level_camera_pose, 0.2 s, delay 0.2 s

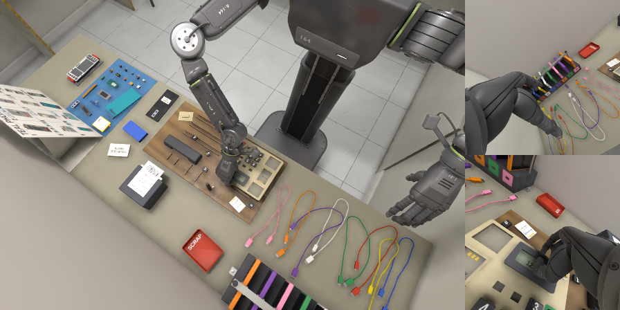R -23 867 240, 20 98 -2, -54 9 -84, 2, tips 15 28 91, 16 47 92, 5 38 53, -9 36 47, -18 35 42. L 347 531 105, 0 100 0, 58 0 81, 81, tips 13 10 103, 18 -89 104, 3 -90 105, -11 -90 102, -24 -88 86. Base. Camera 1738, -3 93 36, 100 3 0
R494717310520598498446509416002t500500500i500500500m500500500r500500500l500500500 L587633276500600500558500581081t500500500i500500500m500500500r500500500l500500500 B500500500

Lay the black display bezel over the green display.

R494718310520598498446509416002t500499500i500501500m500500501
